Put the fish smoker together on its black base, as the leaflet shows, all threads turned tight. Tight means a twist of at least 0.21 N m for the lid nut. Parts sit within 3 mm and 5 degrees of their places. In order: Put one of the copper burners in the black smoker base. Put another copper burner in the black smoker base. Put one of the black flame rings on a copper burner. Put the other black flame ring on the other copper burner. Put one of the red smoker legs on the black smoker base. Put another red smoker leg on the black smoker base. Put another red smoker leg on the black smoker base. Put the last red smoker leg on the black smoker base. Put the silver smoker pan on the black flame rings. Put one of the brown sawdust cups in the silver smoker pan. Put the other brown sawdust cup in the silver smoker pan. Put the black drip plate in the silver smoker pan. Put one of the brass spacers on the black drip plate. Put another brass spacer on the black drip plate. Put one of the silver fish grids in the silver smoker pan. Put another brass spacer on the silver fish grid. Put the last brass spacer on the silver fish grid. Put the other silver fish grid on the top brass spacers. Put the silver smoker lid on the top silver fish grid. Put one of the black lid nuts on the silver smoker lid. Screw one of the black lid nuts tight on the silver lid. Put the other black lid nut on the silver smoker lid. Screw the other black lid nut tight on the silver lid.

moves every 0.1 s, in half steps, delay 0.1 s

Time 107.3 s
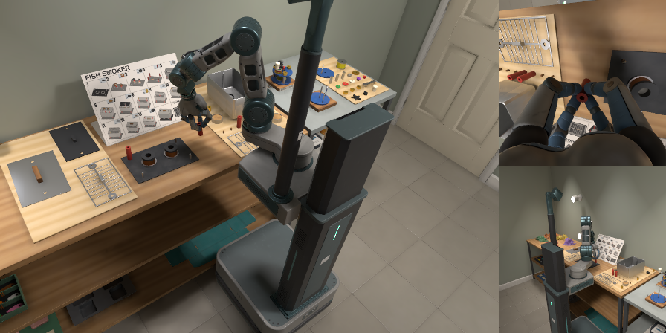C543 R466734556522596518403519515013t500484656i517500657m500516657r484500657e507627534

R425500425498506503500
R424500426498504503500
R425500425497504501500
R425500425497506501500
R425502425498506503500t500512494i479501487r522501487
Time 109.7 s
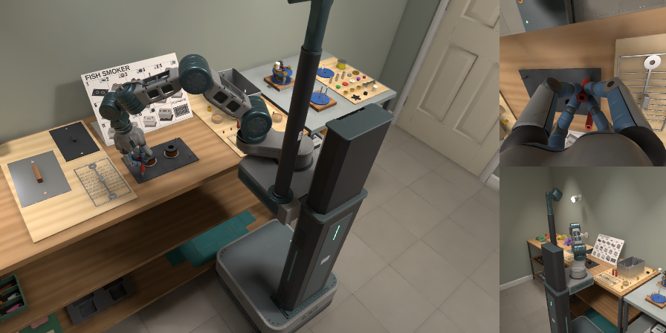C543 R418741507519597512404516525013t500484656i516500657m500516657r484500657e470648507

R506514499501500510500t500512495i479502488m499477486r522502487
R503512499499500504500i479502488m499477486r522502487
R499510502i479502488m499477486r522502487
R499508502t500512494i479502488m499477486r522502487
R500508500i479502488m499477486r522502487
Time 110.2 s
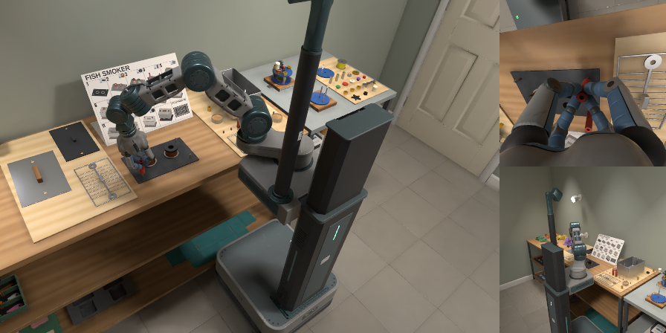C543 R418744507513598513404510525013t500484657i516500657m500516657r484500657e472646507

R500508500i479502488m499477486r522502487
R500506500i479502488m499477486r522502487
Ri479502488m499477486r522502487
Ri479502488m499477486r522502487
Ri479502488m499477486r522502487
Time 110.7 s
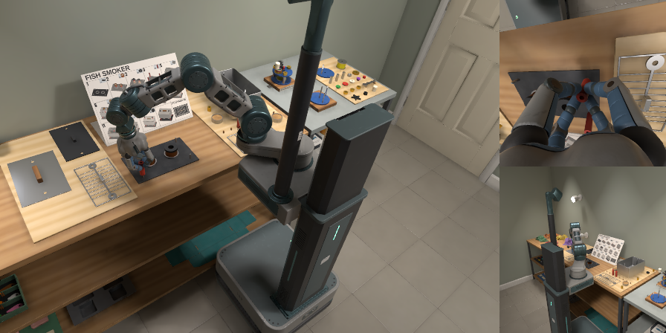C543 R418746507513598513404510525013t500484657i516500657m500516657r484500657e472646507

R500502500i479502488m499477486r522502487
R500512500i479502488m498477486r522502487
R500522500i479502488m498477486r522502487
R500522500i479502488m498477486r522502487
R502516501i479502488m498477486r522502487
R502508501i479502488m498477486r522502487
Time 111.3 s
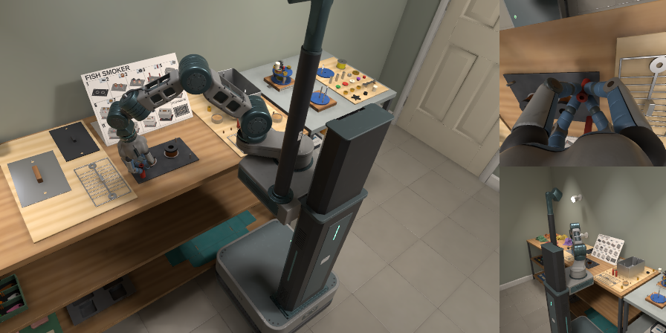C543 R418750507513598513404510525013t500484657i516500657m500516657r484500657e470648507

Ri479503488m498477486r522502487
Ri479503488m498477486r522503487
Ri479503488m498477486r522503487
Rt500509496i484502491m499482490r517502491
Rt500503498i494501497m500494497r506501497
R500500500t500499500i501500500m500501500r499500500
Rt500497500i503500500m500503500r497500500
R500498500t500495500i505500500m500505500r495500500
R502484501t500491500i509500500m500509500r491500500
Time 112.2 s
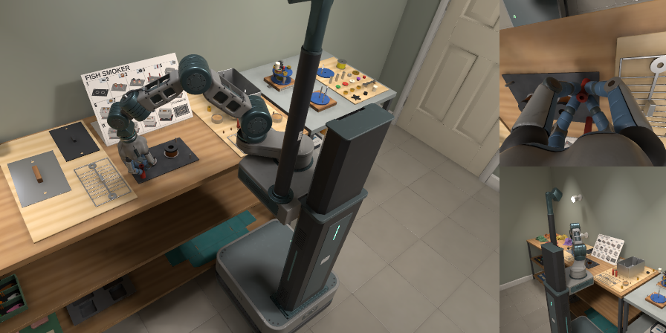C543 R418750507513598513404510525017t500482657i519500657m500518657r482500657e470648507

R502466501t500493500i506500500m500507500r493500500
R507444504m500504500
R512430510
R531434530501502498500
R550448552499506497500
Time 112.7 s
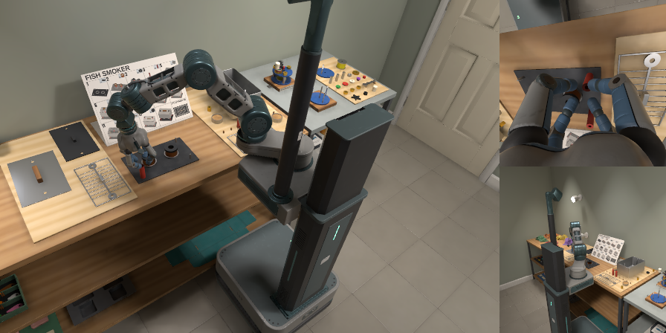C543 R420739508513598513404509525033t500474657i526500657m500526657r474500657e475643508

R566468567501508496500
R575484575501508496500
R578492578501508496500
R580492579499510494500e556470539
R582490580499510494500
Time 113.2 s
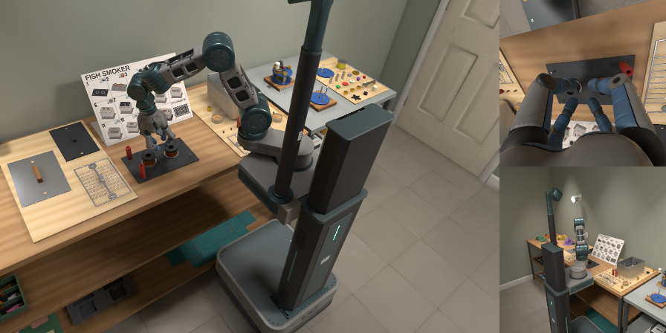C543 R437731525516598512406512531033t500474657i526500657m500526657r474500657e489632519

R580490579501508496500
R579492580501508496500
R579492580501510496500
R577492579502510494500
R578490578502508494500
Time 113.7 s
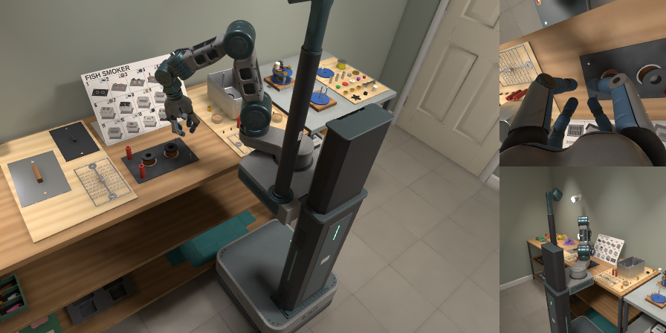C543 R458729546520598510409515539033t500474657i526500657m500526657r474500657e505627530

R578490578501508496500
R580492579501508496500
R579492580501510496500
R577492579501510496500
R578490578503508495500
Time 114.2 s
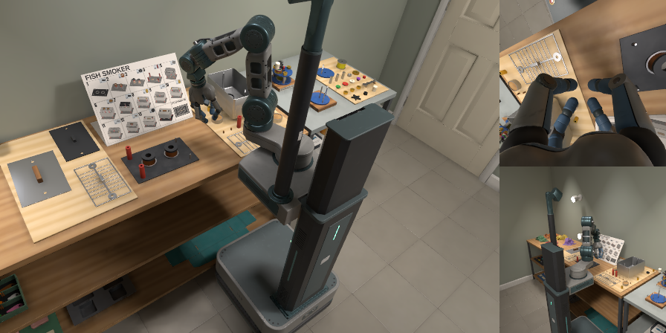C543 R479727567524597508413518546033t500474657i526500657m500526657r474500657e518625538

R580490579503508495500
R577490579501508496500
R577494577501508496500
R569502569502508497500
R558514557502506497500
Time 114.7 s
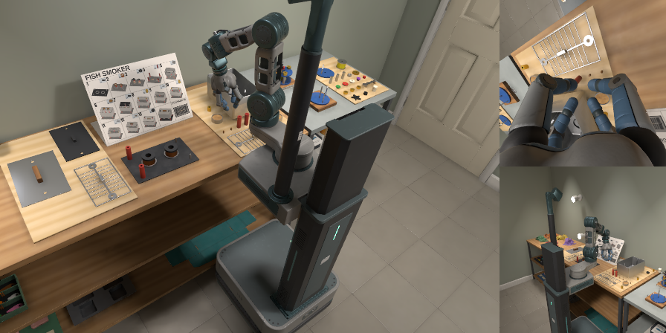C543 R500724588528596507417520552033t500474657i526500657m500526657r474500657e528624545

R540538541501504496500
R522560524
R509566508
R502558501502500501500
R500542500
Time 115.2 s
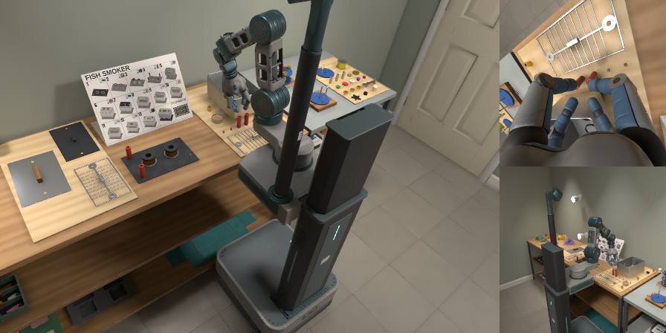C543 R510736598531595506420522555033t500474657i526500657m500526657r474500657e525626555

R498526499
R498512499
hold
hold
R502510501
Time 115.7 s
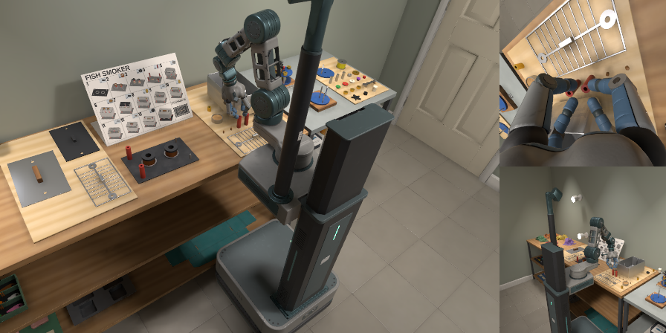C543 R510742598530595506419522555033t500474657i526500657m500526657r474500657e522627558

R503522499
R501530498
R498530499
R500524500
R500514500
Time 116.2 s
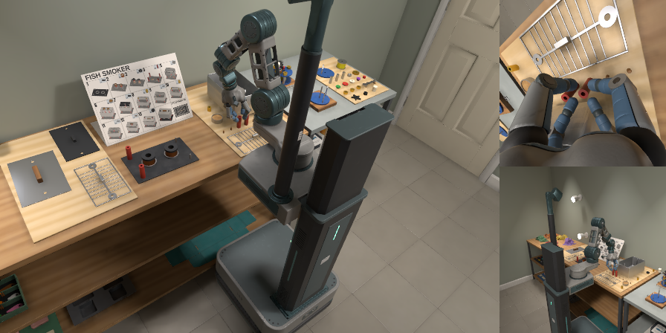C543 R510748598530595506420522555033t500474657i526500657m500526657r474500657e518628561

R500506500
hold
hold
hold
Rt500504500i496500500m500495500r505500500
R500502500
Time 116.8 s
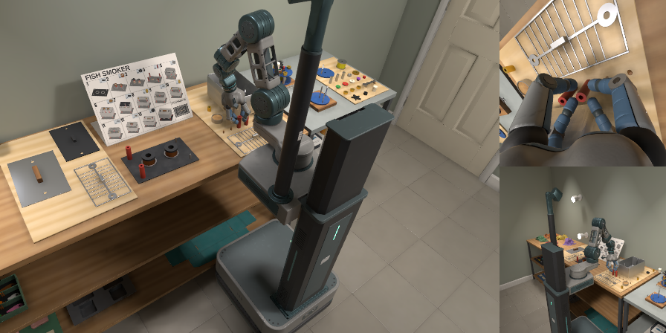C543 R510750598530595506419522555033t500474657i526500657m500526657r474500657e517629562

Rt500504500i496500500
Rt500504500i496500500m500495500r505500500
Rt500504500i496500500m500495500r505500500
Rt500504500i496500500m500495500r505500500
Rt500504500i496500500m500495500r505500500
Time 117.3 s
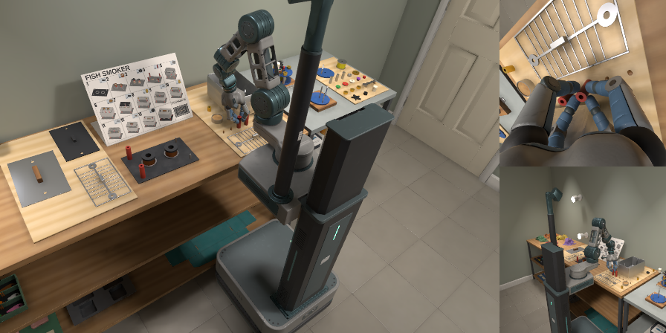C543 R510750598530595506419522555019t500481657i519500657m500518657r482500657e517629563

Rt500499500i496500500m500501500r500500499
R500498500t500503498i496500498m500495497r505500497
R500494500t500509495i488500493m500486492r514500492
R500480500t500511495i485500491m500483491r517500491
R502464501t500509496i486500492r516500492
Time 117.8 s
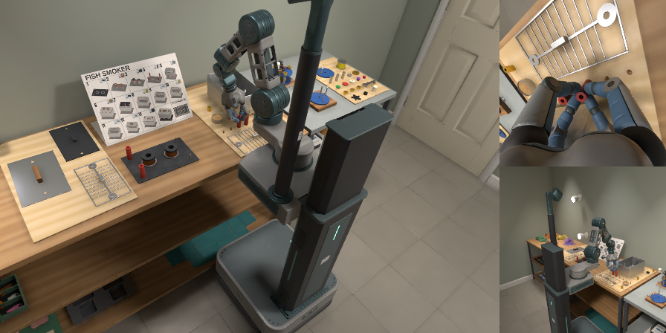C543 R510749598530595506419522555015t500483656i517500657m500516657r484500657e517629562

R502438501
R498418499
R492414490t500510495i484500491m500483491r517500491
R484420480t500511494i482500490m500481489r519500489
R465438458500504500500t500513494i480500489m500478488r521500488
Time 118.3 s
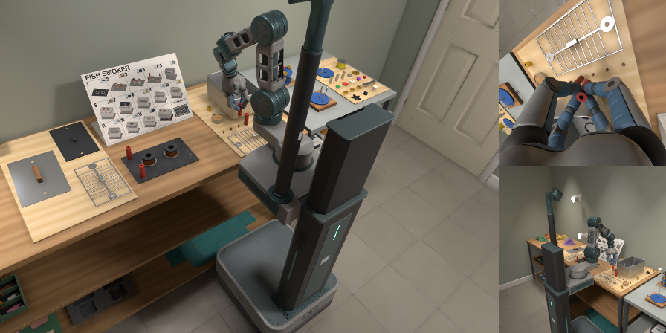C543 R509731597529595507419521555014t500483656i517500656m500516657r484500657e527625553

R448460437499506502500t500512494
R435486421499508502500
R431508416499508502500m500479488
R430522413499508502500
R428524412499508504500
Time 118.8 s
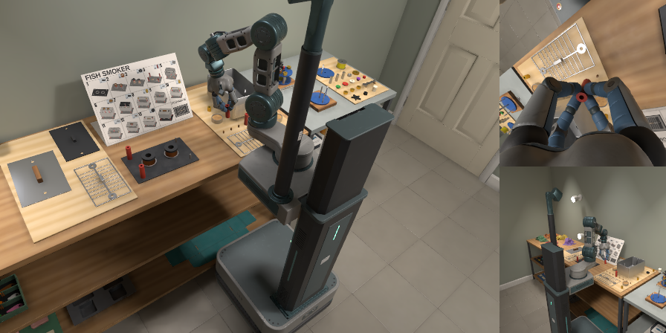C543 R494725578528596505422520560013t500484656i516500656m500516657r484500656e526624542

R428524412499508504500
R430524413498508503500
R429524415497508505500
R429524415498508506500
R432522417499508504500
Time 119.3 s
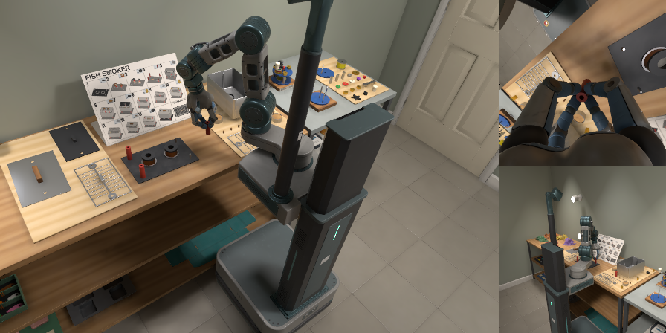C543 R475732555526597503426518565013t500484656i516500656m500516657r484500656e513625535

R436522422498508503500
R449528440498506503500
R464532457498504503500
R480528475
R492520490
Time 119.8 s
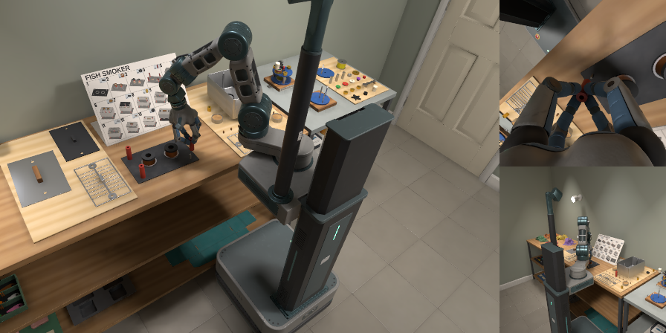C543 R461739539524597501430517569013t500484656i516500656m500516657r484500656e500628528

R498510499
hold
hold
R502500501
hold
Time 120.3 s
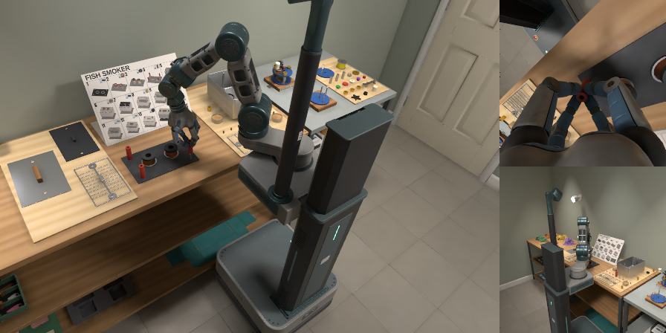C543 R461741538523597500430517569013t500484656i516500656m500516657r484500656e497629528

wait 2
R499504502501500503500
R499510502501500506500
R499512502
R500510500501500503500i479500488m500478487
R502510501
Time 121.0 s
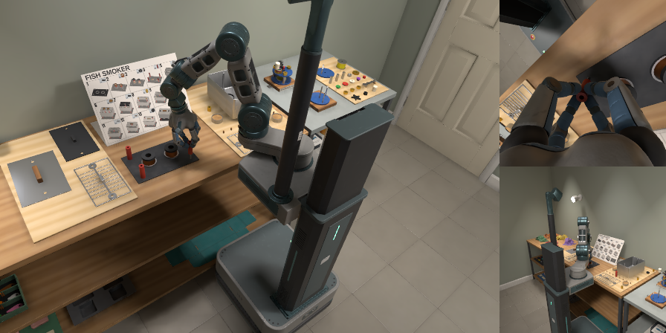C543 R461743538521598501429515569013t500484656i516500656m500516657r484500656e497629528

R502510501
R500510500
R500508500t500507497i486500493m500485492r514500494
R500504500
Rr514500493
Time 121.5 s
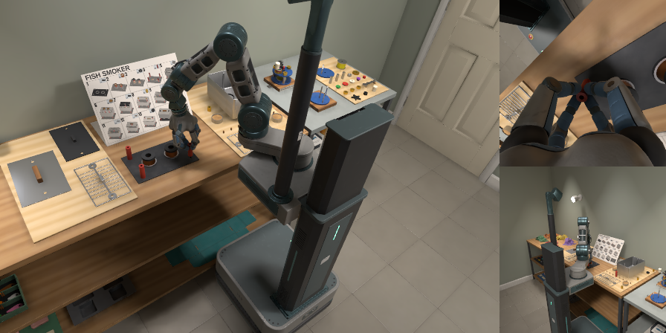C543 R461745538520598501429514569013t500483656i516500656m500516657r484500657e496629528

Rt500508496
hold
R500502500
R500512500
R500522500
R500522500
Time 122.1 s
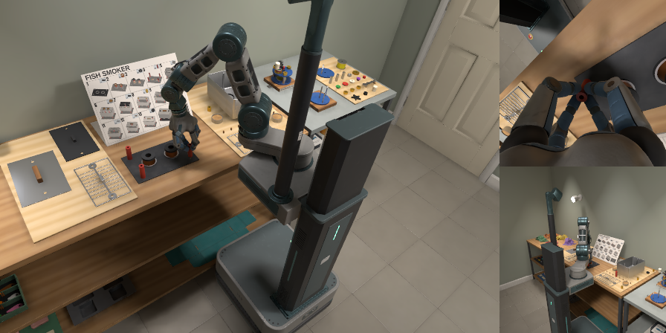C543 R461747538520598501429514569014t500483656i517500657m500516657r484500657e495630529

R500516500
R500508500
hold
Rt500509496i483500491m500482491r517500491
Rt500511495i481500489m500480489r519500489
Rt500508496i485500492m500484492r515500492
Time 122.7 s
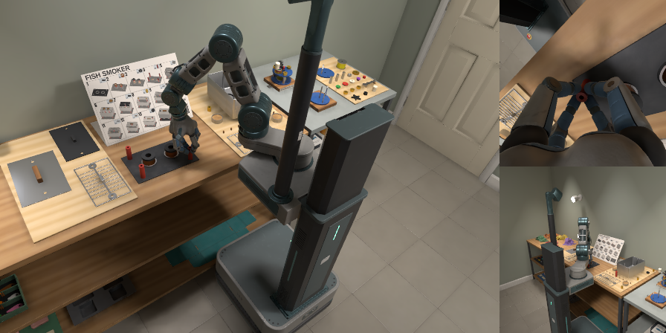C543 R460750538520598501429514569014t500483656i517500656m500516657r484500657e492631529

Rt500503499i495500498m500495498r505500498
R501500498t500499500i501500500m500501500r499500500
Rt500497500i503500500m500503500r497500500
R500498500t500495500i505500500m500505500r495500500
R502486501t500492500i508500500m500509499r491500499
R502470501t500494501m500507500r493500500
R504446505
